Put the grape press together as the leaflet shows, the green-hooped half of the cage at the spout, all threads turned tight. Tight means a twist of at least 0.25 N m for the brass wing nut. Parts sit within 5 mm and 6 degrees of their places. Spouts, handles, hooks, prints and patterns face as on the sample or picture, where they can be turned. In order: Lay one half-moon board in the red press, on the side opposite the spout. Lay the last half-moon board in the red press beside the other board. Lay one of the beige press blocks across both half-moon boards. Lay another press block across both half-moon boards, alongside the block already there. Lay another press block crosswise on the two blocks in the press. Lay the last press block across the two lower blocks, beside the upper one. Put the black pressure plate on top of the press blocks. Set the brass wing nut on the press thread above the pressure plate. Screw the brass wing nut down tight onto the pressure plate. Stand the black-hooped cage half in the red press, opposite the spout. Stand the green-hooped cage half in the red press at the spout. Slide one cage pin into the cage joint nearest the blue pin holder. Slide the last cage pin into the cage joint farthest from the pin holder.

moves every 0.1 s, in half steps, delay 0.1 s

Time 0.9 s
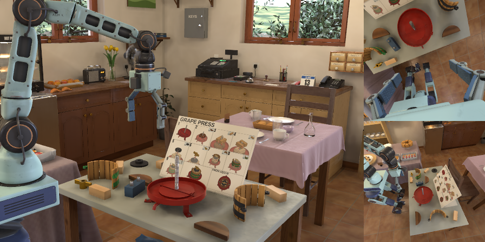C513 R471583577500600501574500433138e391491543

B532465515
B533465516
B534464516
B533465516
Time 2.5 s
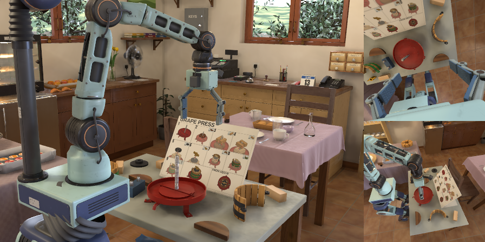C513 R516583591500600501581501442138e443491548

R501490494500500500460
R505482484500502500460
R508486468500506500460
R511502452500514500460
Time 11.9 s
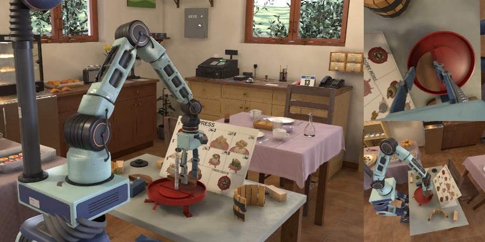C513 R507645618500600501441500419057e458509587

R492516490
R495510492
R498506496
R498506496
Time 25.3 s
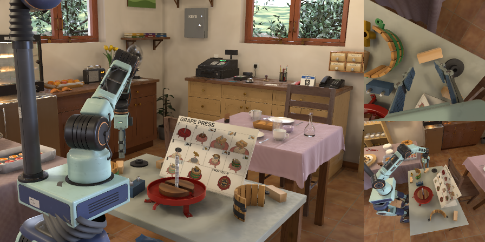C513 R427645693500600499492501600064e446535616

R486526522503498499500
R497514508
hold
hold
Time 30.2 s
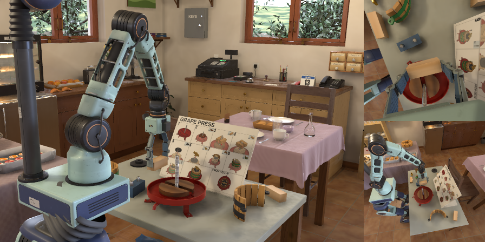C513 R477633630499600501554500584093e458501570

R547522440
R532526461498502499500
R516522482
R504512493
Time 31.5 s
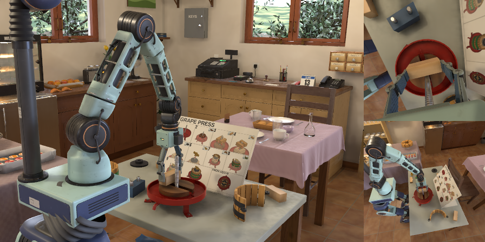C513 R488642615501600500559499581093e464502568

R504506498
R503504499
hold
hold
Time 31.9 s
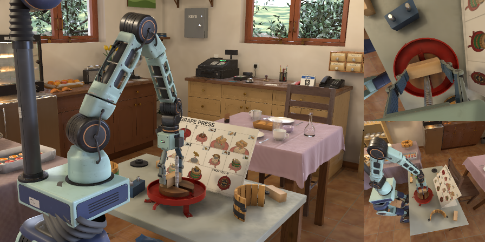C513 R489644615501600500559499581093e465503569

R500502500500502500519
hold
R498500499500500500500
hold
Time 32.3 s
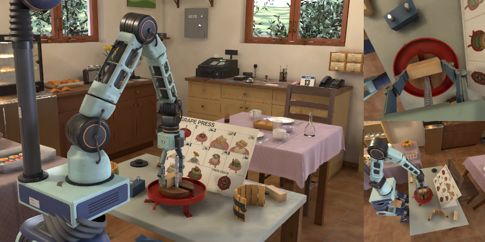C513 R489644615501600500560499580105e466503569

R500498500
R500488500
R499474502
R497460508500502500500
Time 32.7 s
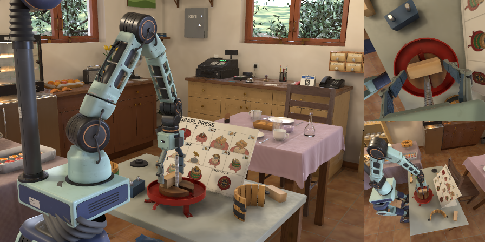C513 R489643615501600501559499580112e465502568

R493452522501506498500
R482450548503518499500
R472456572504530498500
R468468586507544497500
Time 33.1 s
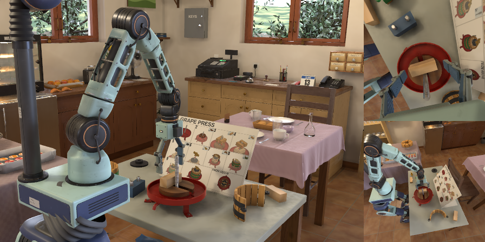C513 R487633620501600502565498576112e459499565

R467482590508554498500
R466492592510558499500
R466500592511558497500
R466506592513560498500
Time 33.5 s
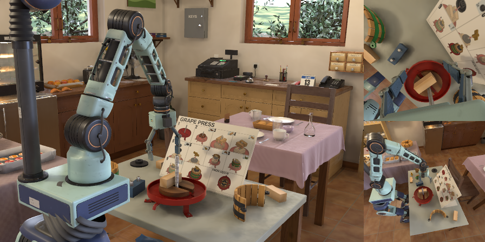C513 R480629639504600506588493547112e455501573

R468512593513560498500
R469516591513558501500
R468518589513556501500
R468522589515558502500
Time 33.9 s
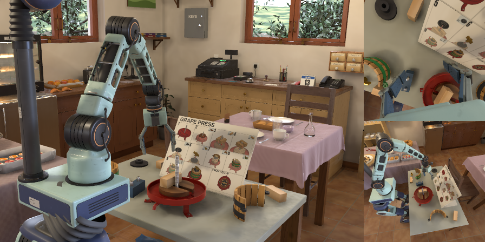C513 R474630657508599510599491510112e450506586

R467526590515560502500
R468530589517558503500
R468534589517554503500
R471540581512540503500
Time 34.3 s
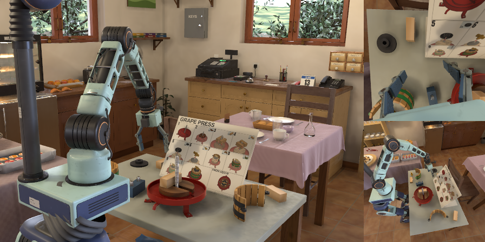C513 R466636678512598516592495461112e442514599

R476546570508528503500
R485542543506514501500
R495532520504504500500
R500514504
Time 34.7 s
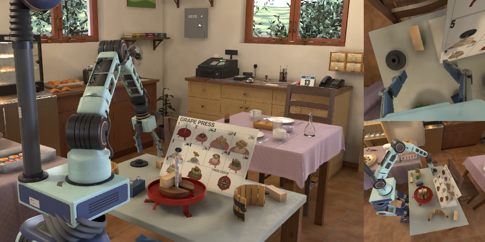C513 R460646693515597518580499441112e437525610

hold
hold
hold
R500500500500500500460
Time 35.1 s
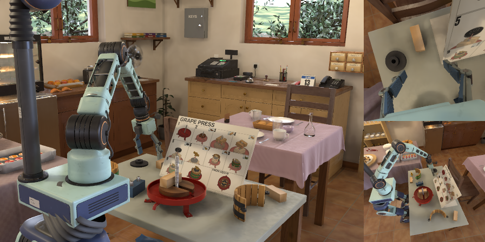C513 R460647693515597520580500441112e437526611

R500500500500500500460
R500500500500500500460
R500500500500500500460
R500500500500500500460
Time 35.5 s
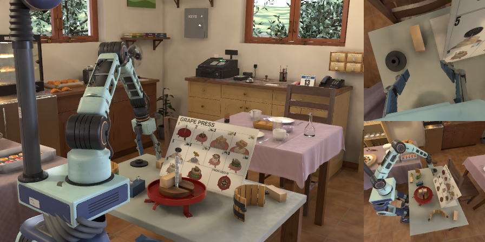C513 R460647693515597520580500441091e437526611

R500500500500500500473
hold
hold
R501502503
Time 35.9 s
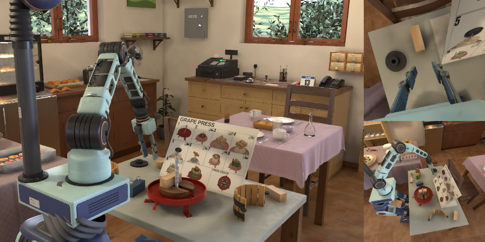C513 R460647693515597520580500441050e437526611

R506506509
R514512518
R526518537
R537520551
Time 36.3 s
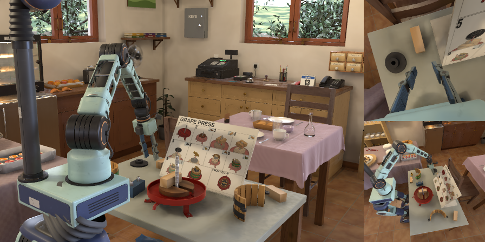C513 R462649695515597520580500441050e438529613

R542520557502502501500
R539518555
R528520539
R513522520500500500500
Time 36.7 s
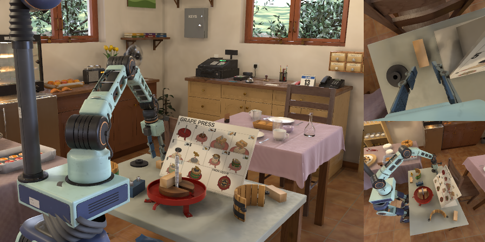C513 R470653707514597519580500440050e444541619

R506522509
R502524504
R500518500
R498510499
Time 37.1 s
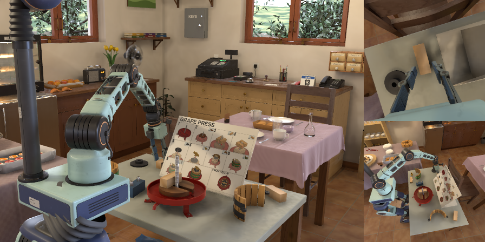C513 R472658710514597519580500440050e445547622

hold
R500502500
hold
hold
R500500500500500500472
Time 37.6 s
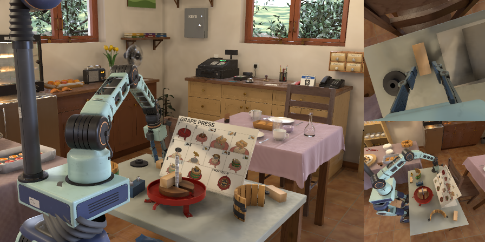C513 R472659710514597519580500440050e445548622

hold
hold
hold
hold
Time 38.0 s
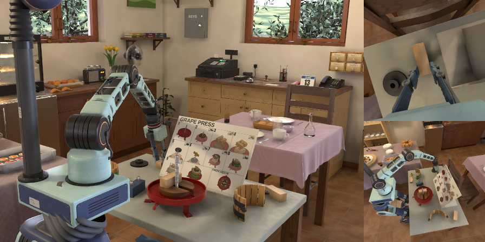C513 R472659710514597519580500440035e445548622

hold
R500494500
R499482497
R491464488
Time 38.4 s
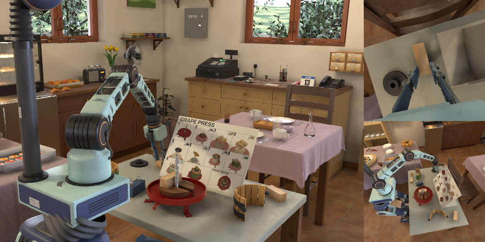C513 R472659710514597519580500440035e445548622

R478446467
R466440446
R461440431
R462444417
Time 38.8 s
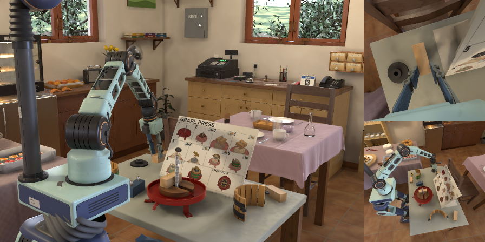C513 R466648701514597520580501440035e442535616

R472448409
R487452407
R507456405
R528462406
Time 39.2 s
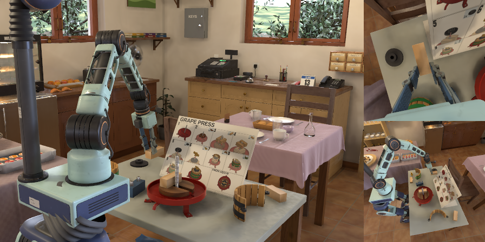C513 R462637682514597520580501440035e437516602

R544468410
R557474413
R563480417499498502500
R570484418
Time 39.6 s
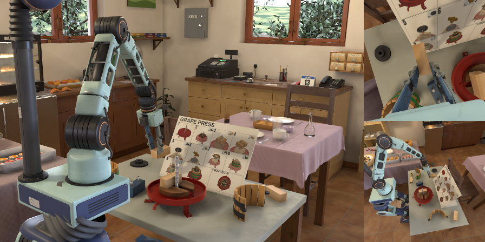C513 R472630662514597520580501440035e440505588

R570486421
R571488420
R571492420
R572494418
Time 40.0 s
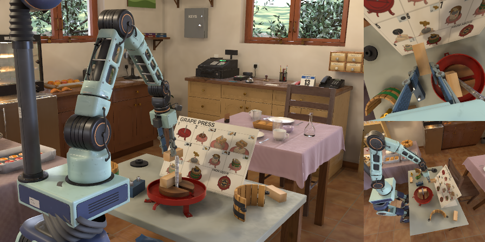C513 R487627645513597520581501441035e447500576

R571496417
R567496415498500499500
R561500413
R557500408
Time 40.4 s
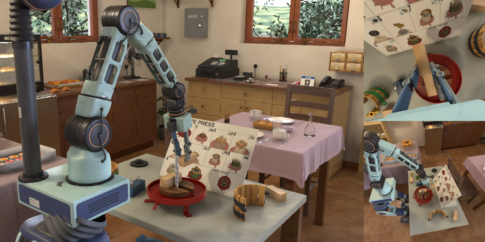C513 R502627627513597520581501441035e452497566

R551502407
R536504407
R519508413
R495510429
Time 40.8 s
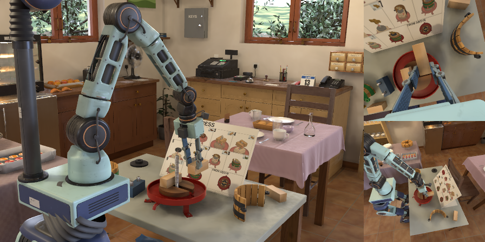C513 R512627607513597520581501441035e454496558

R472512450
R453518473
R438526494
R444530507
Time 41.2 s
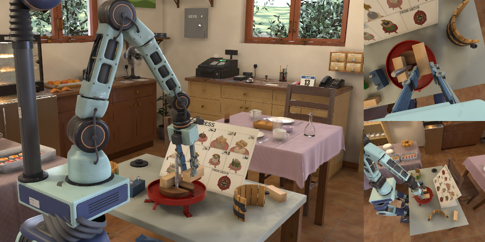C513 R505631598514597520581500441035e451494553

R465528507
R486520503
hold
hold
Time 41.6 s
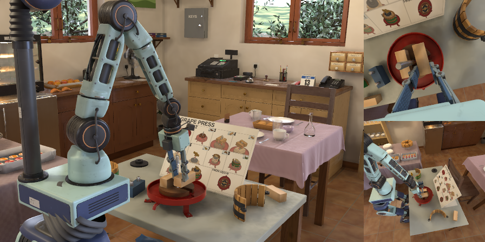C513 R498636599514597520581500441035e452494555

hold
R498508503
R495516504
R493518503
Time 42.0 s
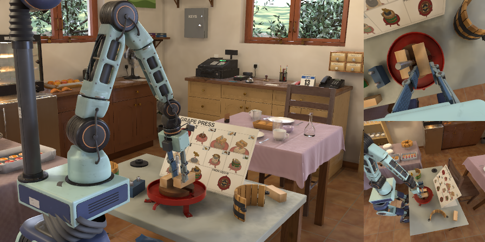C513 R498637599514597520581501441035e452494555

R493516503
R495514504
R498510503
R499506502
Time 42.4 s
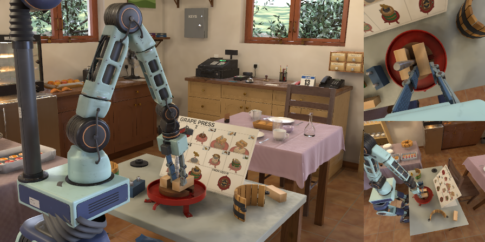C513 R497641600514597519581500441035e455496558

R497504501
hold
hold
R500500500
hold
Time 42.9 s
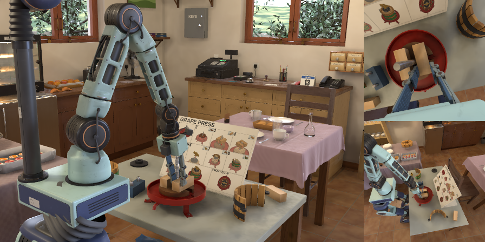C513 R497641600514597519581500441035e455496558

hold
hold
R500500500500500500510
R500500500500500500507
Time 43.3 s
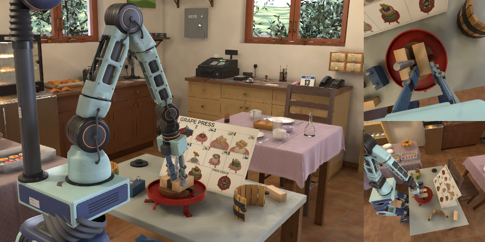C513 R497641600514597520581500441035e456496558

hold
hold
R500496500
R499486502
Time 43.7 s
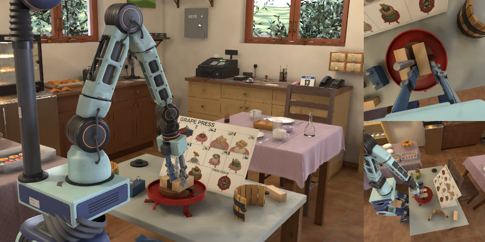C513 R497641600514597520581500441042e456496558

R501474498
R507462493
R523460486
R548468480
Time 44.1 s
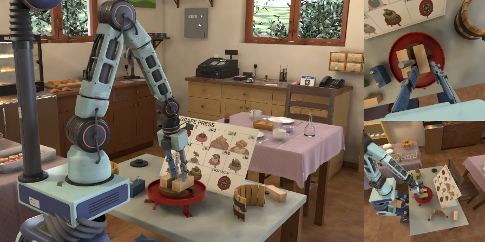C513 R498634599514597520581500441042e451494555

R577482482500502500500
R596494494499506502500
R608500508499510502500
R612504518500514500500
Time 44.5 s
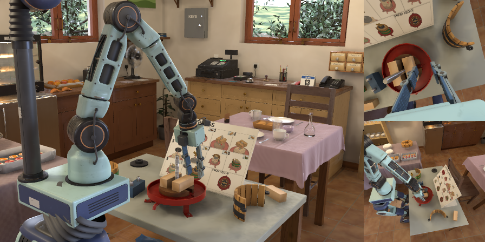C513 R515631597514597519579501439042e455495554

R610506524498520499500
R609508530499522497500
R605510535499520497500
R606510538501520498500
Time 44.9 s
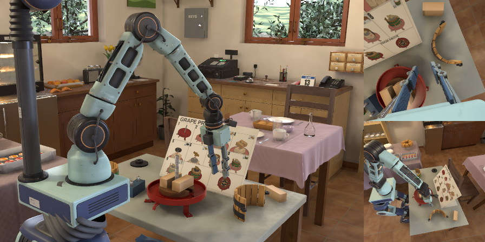C513 R539632603516597516570501428042e469502561

R606510542501520498500
R603512543501520498500
R602514545499520497500
R602516545500520496500
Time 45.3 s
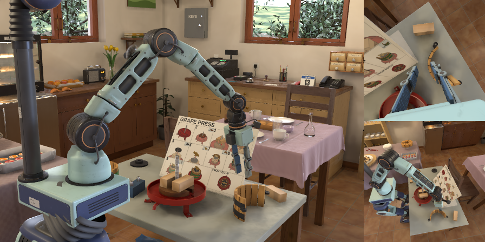C513 R561635611517598514558501419042e482514571

R601520546502520497500
R601524546502518497500
R596530546502512497500
R586536544501506498500
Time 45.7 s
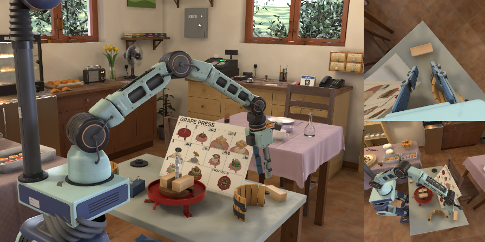C513 R583639621520597511547501412042e494533580

R569538533
R542538519
R518526509
R507510504502500497500
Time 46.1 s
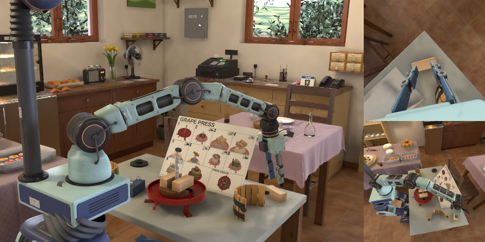C513 R595648627520597511545501411042e504555583

hold
hold
R500504500501500498540
R500510500500500500540
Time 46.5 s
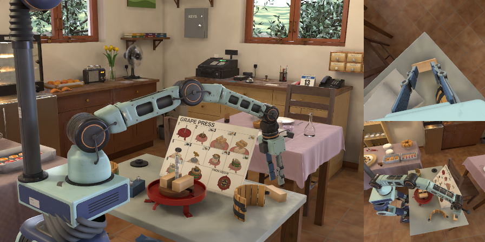C513 R595648628521597511545501411042e504556583

R500514500500500500540
R500516500500500500540
R500516500501498498540
R501516503501498498535
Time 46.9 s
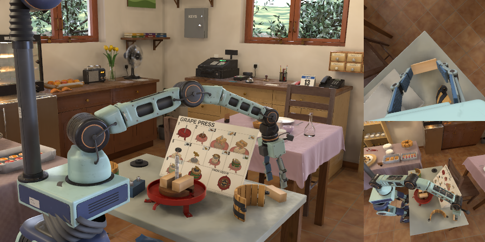C513 R595651628521597512545501411084e505557584

R501514503
R499514502
R500516500
R500516500
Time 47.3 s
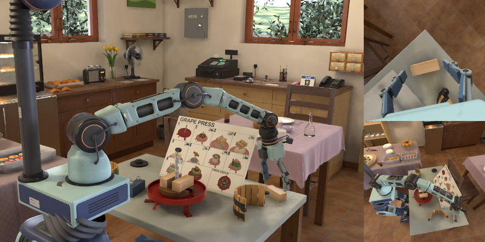C513 R595655628522597512546501411112e505559584

R500522500
R500526500
R500526500
R500522500
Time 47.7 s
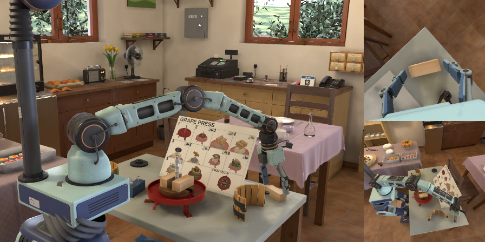C513 R595659628522597512546501411112e506562584

R500516500
R500510500
hold
hold
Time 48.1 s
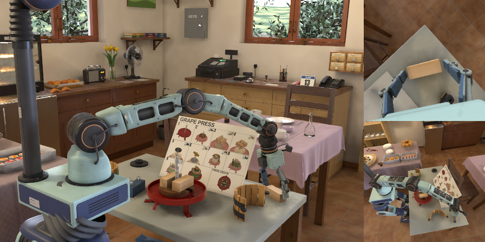C513 R595663628522597512546501411112e506564584

hold
R500500500498500499468
hold
hold
hold
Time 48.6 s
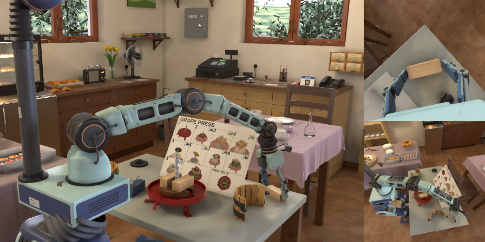C513 R595663628522597511546500411099e506564585

hold
hold
R500494500
R500482500
